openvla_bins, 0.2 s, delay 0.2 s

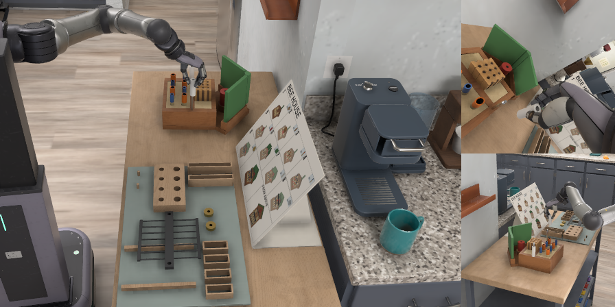R -118 -225 1580, -5 77 64, 99 -7 16, 10, tips 13 29 104, 17 52 105, 4 52 105, -10 47 103. Base. Camera 1897, 6 -76 -65

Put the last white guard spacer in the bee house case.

128 132 134 128 129 127 0 127 126 128 128 128 128 128 128 128 128 128 128 128 128 128
